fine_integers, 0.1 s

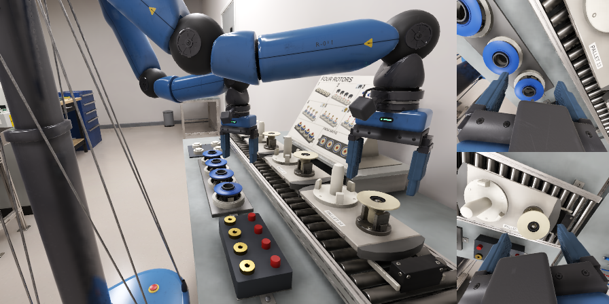R 615 -443 138, 0 0 -100, 51 -86 0, 84. L 440 -105 83, 1 0 -100, 71 -70 1, 84. Base. Camera 282 -776 322, 17 93 -31, 98 -19 -3
61490,-44345,13786,-30272,-8310,-55,8380,44044,-10493,8334,28933,12091,75,8379,0,0,0

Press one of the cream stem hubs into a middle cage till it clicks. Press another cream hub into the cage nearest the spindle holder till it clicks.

61521,-44347,13765,-30277,-8311,-47,8380,47545,-6906,10344,28972,12115,101,8379,17,16,0
